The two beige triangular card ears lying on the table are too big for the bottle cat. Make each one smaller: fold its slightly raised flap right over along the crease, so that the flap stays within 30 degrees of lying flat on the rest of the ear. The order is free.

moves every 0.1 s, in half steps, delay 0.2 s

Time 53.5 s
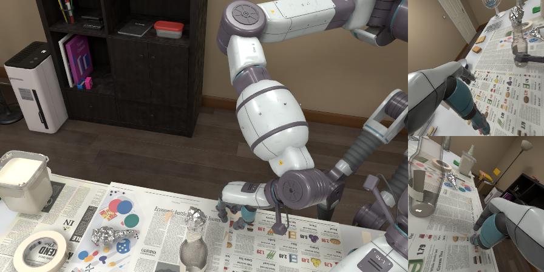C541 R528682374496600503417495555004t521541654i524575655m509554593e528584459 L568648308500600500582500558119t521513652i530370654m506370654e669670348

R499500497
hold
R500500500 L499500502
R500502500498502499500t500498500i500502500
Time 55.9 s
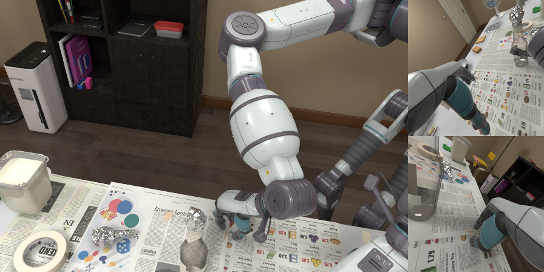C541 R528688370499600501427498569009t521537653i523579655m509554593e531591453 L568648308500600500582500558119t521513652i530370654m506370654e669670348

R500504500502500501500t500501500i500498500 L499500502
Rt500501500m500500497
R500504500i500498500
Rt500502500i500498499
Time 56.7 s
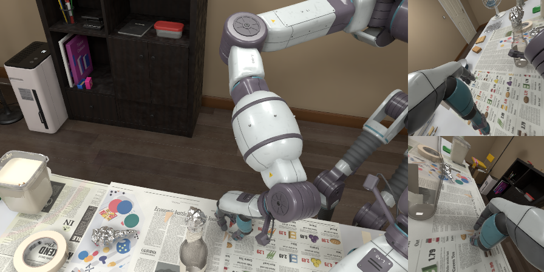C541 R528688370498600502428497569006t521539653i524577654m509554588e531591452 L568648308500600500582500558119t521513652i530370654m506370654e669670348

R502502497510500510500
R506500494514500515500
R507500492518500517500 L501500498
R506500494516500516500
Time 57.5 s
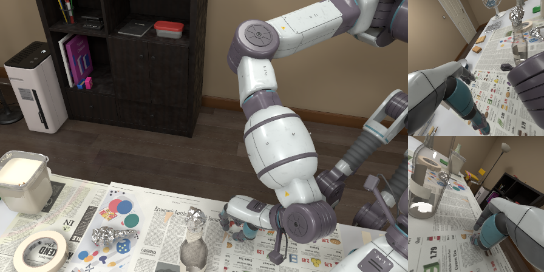C541 R529687369485598515429478567004t521541653i524576654m509554588e536592442 L568648308500600500582500558119t521513652i530370654m506370654e669670348

hold
hold
hold
hold
hold
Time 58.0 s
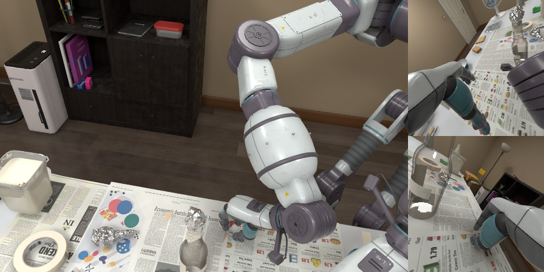C541 R529687369485598515429478567004t521541653i524576654m509554588e536592442 L568648308500600500582500558119t521513652i530370654m506370654e669670348

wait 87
R498502503492500491500
R494504506484500484500t500501500i500499500m500500499
R491504508484500484500
R494504506487500486500 L499500502
Ri500499500
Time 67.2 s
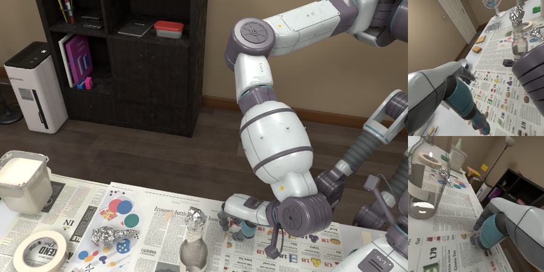C541 R529687369492599508428489568003t522541653i524575654m509554588e533592449 L568648308500600500582500558119t521513652i530370654m506370654e669670348

Rt500498501i500501501m500500503
Rt500497501
R500502500 L500500500
Rt500496501m499500503
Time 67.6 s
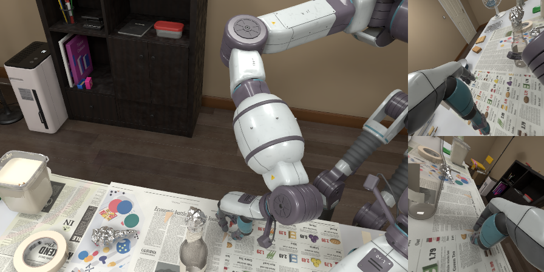C541 R528688369496600504428495569002t522542653i524575654m509554588e532592451 L568648308500600500582500558119t521513652i530370654m506370654e669670348

Rm499500503
Rt499500500i500498500
Rt499505500i500494500
R501502498t500505500
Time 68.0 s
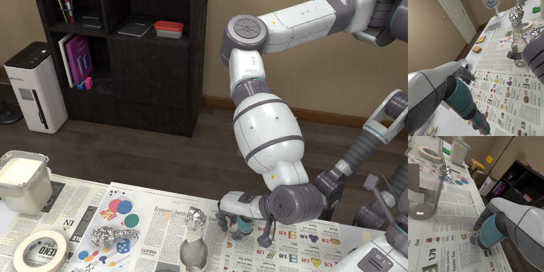C541 R528688370497600503428495569004t522541653i524576655m508554593e532592451 L568648308500600500582500558119t521513652i530370654m506370654e669670348

Ri501494500
R503504499t500505500
Rt500505500i500499499
Rt500505500
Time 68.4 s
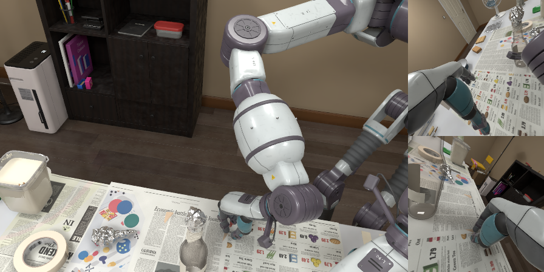C541 R529688369496600503428495569000t522546653i524572656m508554593e532592451 L568648308500600500582500558119t521513652i530370654m506370654e669670348

R501502498t500505500
Rt500505500
R501502498t500506500i500499500
Rt500503499i501496499m500500499
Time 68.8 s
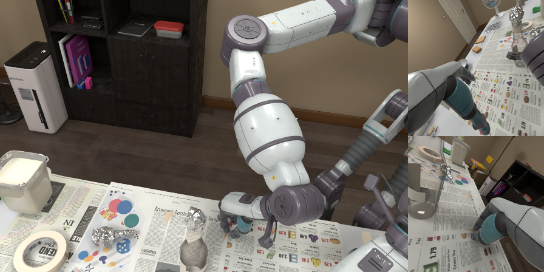C541 R529688369496600504428495569000t522551654i524572655m508554593e532592451 L568648308500600500582500558119t521513652i530370654m506370654e669670348

Rt500503498i501495499m501500497
Ri501494499m501500496
Rm500500496
Rm500500497
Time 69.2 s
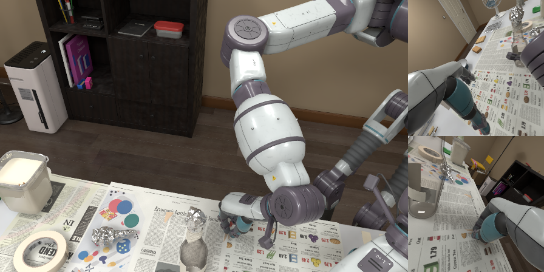C541 R529688369496600504428495569000t522553653i525570655m509554590e532592451 L568648308500600500582500558119t521513652i530370654m506370654e669670348

hold
hold
R501502498502500504500m500500499
R505502496508500509500
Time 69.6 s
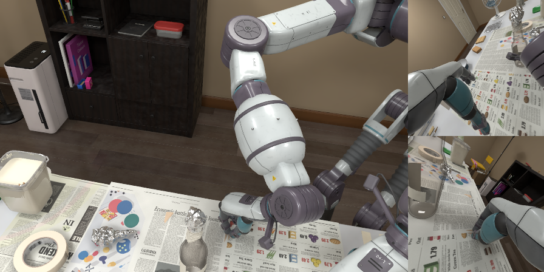C541 R529688369496600504428495569000t521552653i525569655m509554587e532592451 L568648308500600500582500558119t521513652i530370654m506370654e669670348

R506502494514500515500e522496457
R507502492518500517500e528498447
R507502492520500521500e533504443
R508504493523500524500e539508439
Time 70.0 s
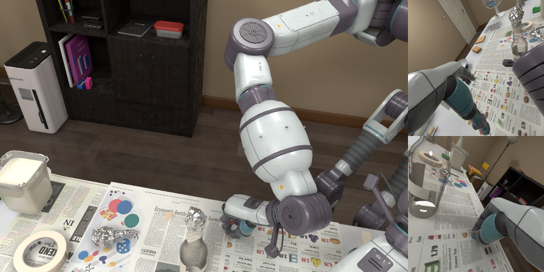C541 R529688368489599511428484568000t521552653i525569655m509554587e534592446 L568647308500600500582500558119t521513652i530370654m506370654e669670348

R509504492523500524500e545504433
R509506492523500524500t500503500e552486424
R508506493523500524500e561474417
R507504492520500521500e561474424
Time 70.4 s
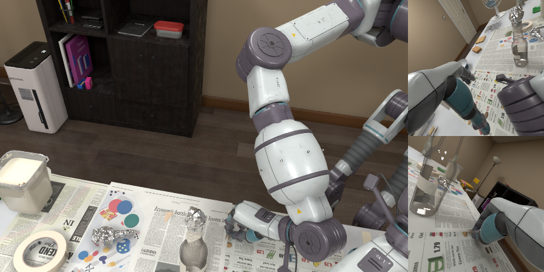C541 R531688367470591528434459563000t522554652i524570655m509554587e545591428 L568648308500600500582500558119t521513652i530370654m506370654e669670348

R503504495514500512500e540488454
hold
hold
R499502502
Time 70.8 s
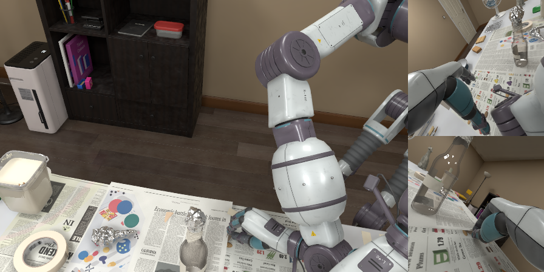C541 R531688366461584537439446558000t522554653i524571656m509554587e554588418 L568648308500600500582500558119t521513652i530370654m506370654e669670348

hold
hold
hold
R495496504
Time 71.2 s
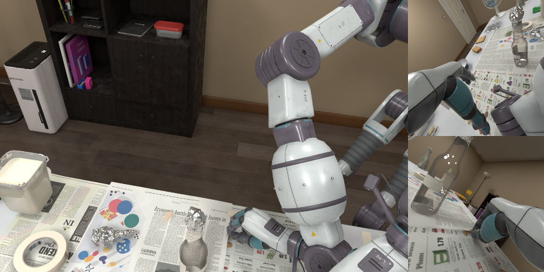C541 R531687367461584537439446558000t522554653i524571656m509554587e554588418 L568648308500600500582500558119t521513652i530370654m506370654e669670348

R492490507498500499500
R492480507491500492500
R493476508484500484500
R496478511479500477500
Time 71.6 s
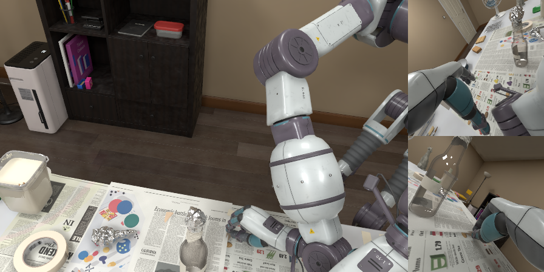C541 R530686367463586535437450559000t521553653i524570655m509554587e551585421 L568648308500600500582500558119t521513652i530370654m506370654e668670348

R501486514476500473500
R501488514476500473500t500501499
R501488514475500475500
R503488515475500475500t500502499
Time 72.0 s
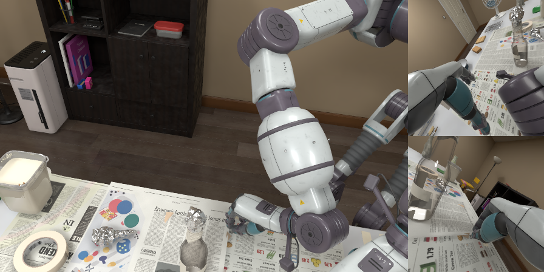C541 R531682369478595521431469565000t521553653i524570655m509554587e543580431 L568648308500600500582500558119t521513652i530370654m506370654e669670348

R501488514477500476500
R500492509487502483500
R500496500495502493500
R502498497
